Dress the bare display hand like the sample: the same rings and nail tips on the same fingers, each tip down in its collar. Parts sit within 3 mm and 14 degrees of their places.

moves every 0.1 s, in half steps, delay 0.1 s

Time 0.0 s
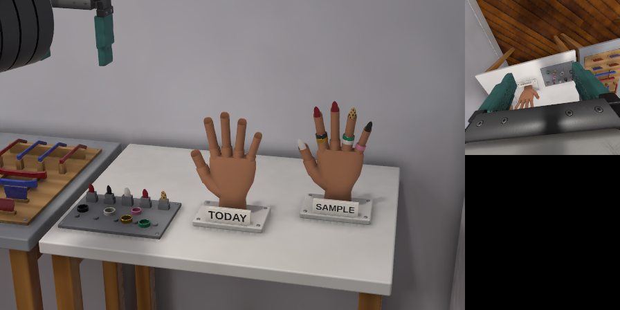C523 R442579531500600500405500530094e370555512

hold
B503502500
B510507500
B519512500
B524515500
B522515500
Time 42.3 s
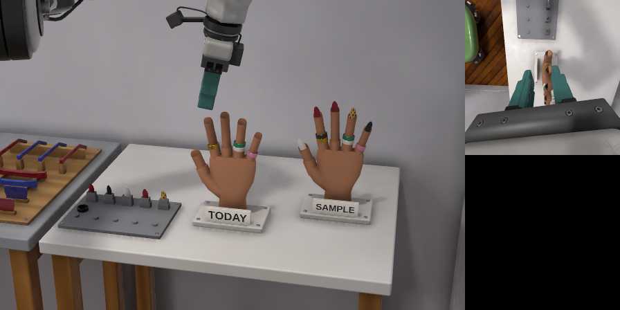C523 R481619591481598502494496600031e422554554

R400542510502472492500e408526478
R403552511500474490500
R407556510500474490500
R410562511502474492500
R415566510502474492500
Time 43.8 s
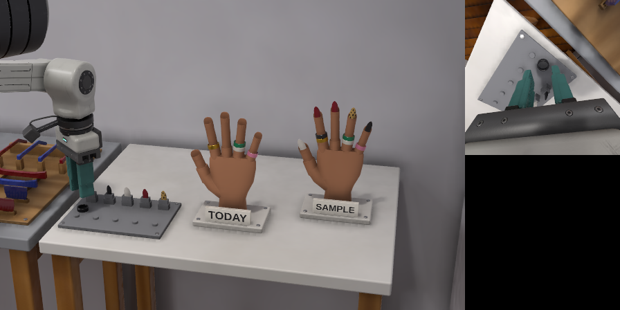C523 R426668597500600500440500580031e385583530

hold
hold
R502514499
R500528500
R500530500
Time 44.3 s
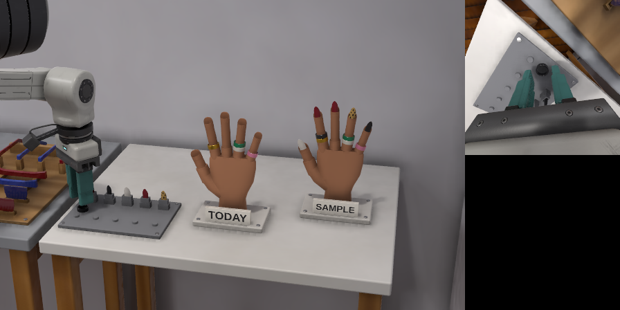C523 R426673597500600500440500580031e386586530

R500522500
R502514499
hold
hold
R500498500500500500484
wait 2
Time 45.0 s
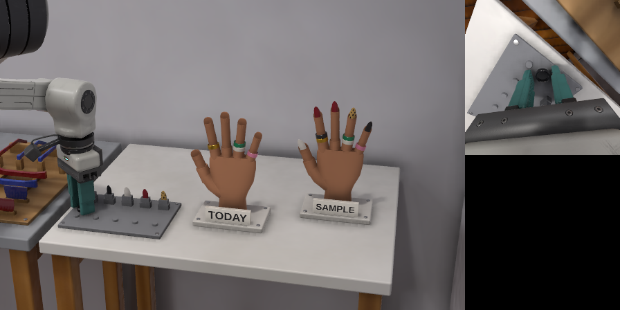C523 R426675597500600500440500580031e388587530

hold
hold
hold
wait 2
R500474500500500500490
R504448499
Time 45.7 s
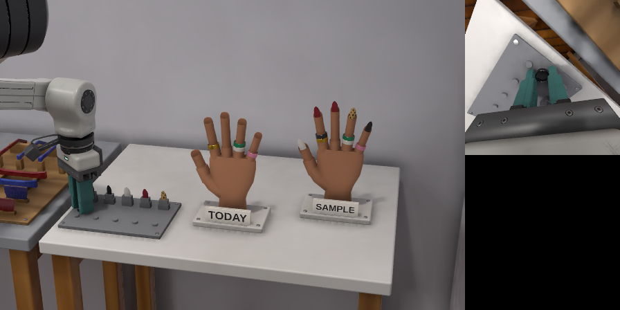C523 R426675597500600500440500580022e387586530

R523430499499506498500
R547426497499514496500e494464516
R569424499501526494500
R583428497502534492500
R589430495500536490500
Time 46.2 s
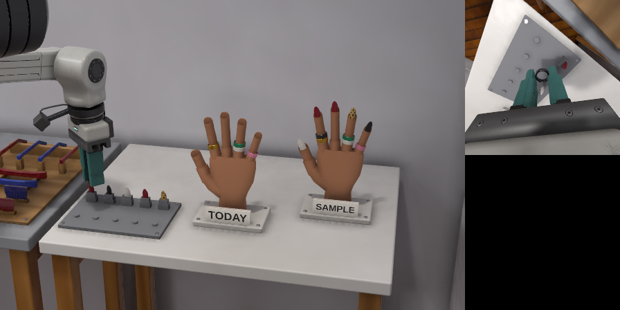C523 R440654597504600501455501589022e386578534

R587430496500538490500
R587430496503538491500e528470530
R587430496503538491500e530468530
R588428493500538490500e535470530
R588428493500536490500e543472531
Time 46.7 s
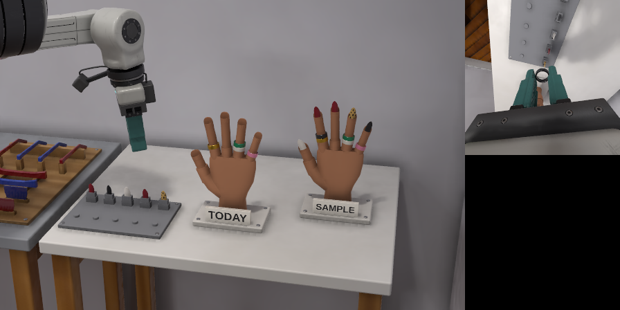C523 R461637596512599500486502599022e394571542

R587428496503536491500e544472528
R586432495503536491500e548472528
R579440495502534492500e549474525
R570452496500528493500e548482521
R551484497499516496500e534496511
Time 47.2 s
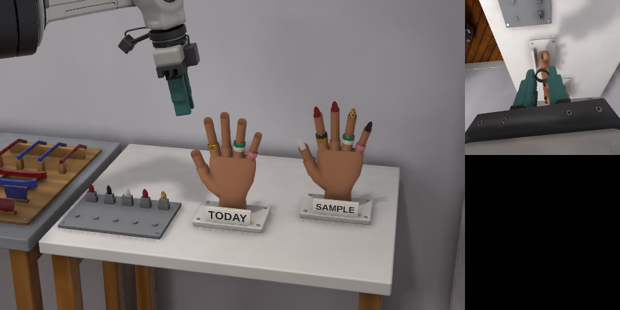C523 R485618594520598495520501598022e407564549

R532512497501506497500e523506506
R513516498
hold
hold
R502512499
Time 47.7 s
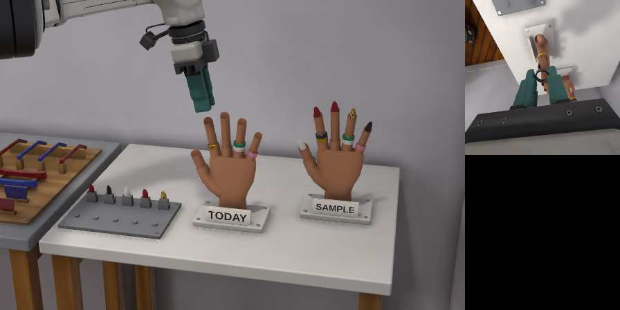C523 R489620594521598495523500597022e410565549

R503524498
R504528499
R504526499
R504526499
R506528498
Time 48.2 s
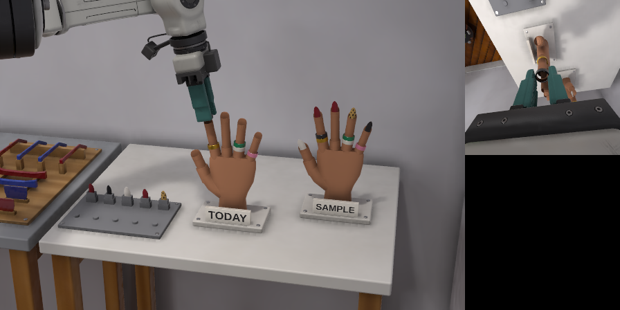C523 R491627594521598495523500597022e411568549

R508540497501500502500
R509548496
R508540497
R504524499
R503510501
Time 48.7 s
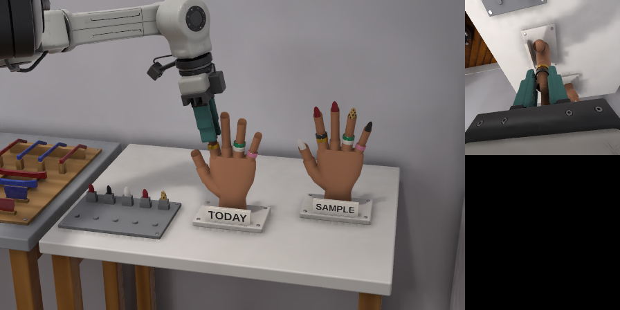C523 R493637593520598495523500597022e414574548

hold
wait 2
R500500500500500500510
R500500500500500500508e498494501
hold
hold
